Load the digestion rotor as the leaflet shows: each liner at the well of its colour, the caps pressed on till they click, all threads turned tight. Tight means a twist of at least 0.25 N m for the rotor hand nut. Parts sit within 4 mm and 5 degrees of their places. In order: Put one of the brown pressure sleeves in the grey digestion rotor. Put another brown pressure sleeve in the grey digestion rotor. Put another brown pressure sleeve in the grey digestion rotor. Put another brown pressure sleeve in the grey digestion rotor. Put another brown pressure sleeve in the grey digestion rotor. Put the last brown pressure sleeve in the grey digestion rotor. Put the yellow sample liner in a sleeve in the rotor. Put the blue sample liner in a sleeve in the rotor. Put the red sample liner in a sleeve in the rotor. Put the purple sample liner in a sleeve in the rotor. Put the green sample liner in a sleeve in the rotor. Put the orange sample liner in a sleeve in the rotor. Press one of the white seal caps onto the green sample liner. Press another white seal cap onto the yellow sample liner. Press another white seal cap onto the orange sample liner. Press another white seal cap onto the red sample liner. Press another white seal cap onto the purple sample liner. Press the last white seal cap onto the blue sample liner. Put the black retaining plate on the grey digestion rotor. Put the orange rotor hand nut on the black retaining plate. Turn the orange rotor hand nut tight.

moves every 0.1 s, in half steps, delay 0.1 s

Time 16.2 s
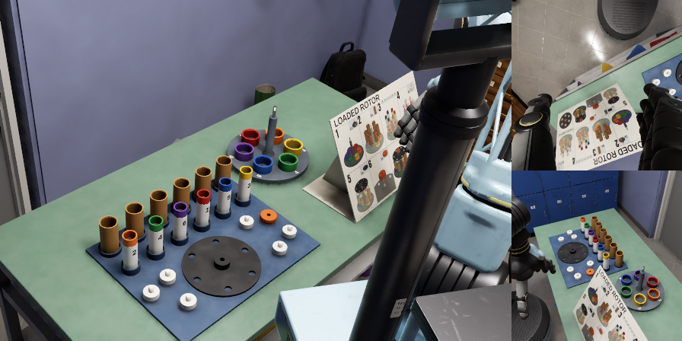C538 R627701552500600501403500475152t500408676i530590678m500590678r470590678e620563458

hold
Ri500503499r500503499
Ri500513494r500513494
Ri500521490r500521490
Ri500528482r500528482
Ri500521485r500521485
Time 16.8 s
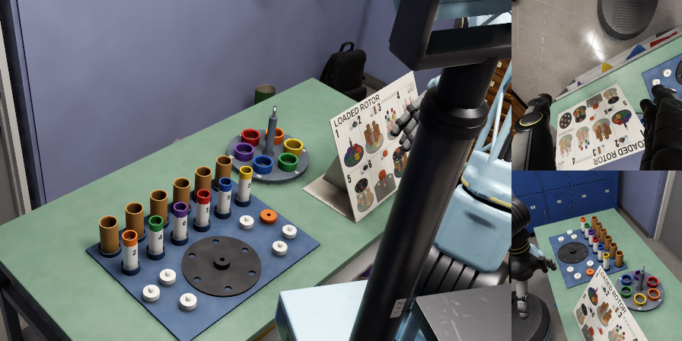C538 R627701551500600501403500475152t500408676i530606671m500590678r470606671e620563458

Ri500512490r500512490
hold
Ri500508494r500508494
Ri500507494r500507494
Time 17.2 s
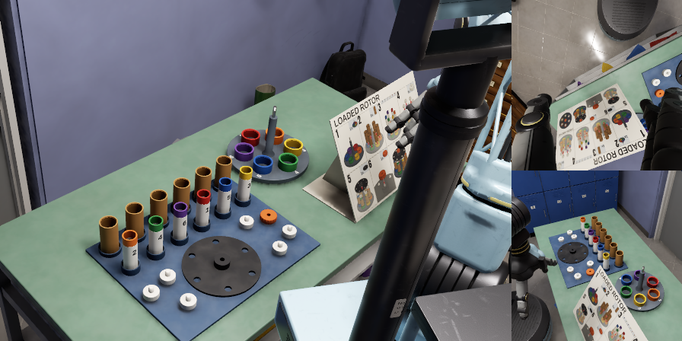C538 R627701551500600501403500475152t500407676i530618663m500590678r470618663e620563458

R490500503t500504500m500497500
R471500507t500507500m500493500
R442502514t500510500m500490500
R415504522500502500500t500511500m500489500
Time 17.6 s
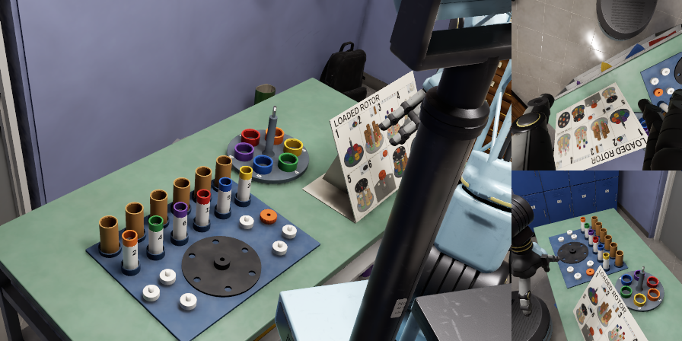C538 R623701552500600501403500475149t500412676i530625657m500585679r470625657e619563459

R399506528500504500500t500510499m500490499
R393508530500504500500t500508499m500489499
R391508529500506500500t500507499m500489499
R391508529500508500500t500506500m500489500
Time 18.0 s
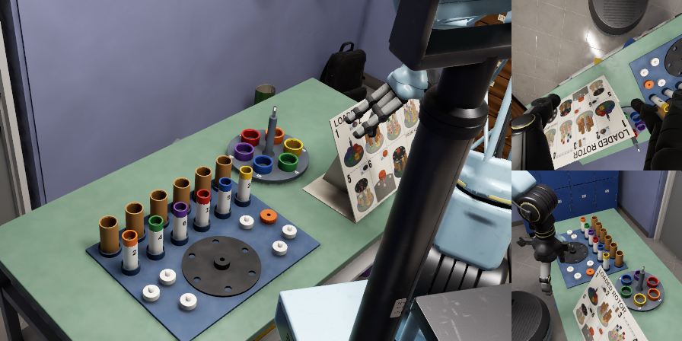C538 R602703558500600500403500478124t500424676i530625657m500571678r470625657e613565464

R391508529500508500500t500507500m500489500
R390508531502508500500t500507500m500489500
R390508531502508500500t500508500m500489500
R391510529500508500500t500509500m500488500
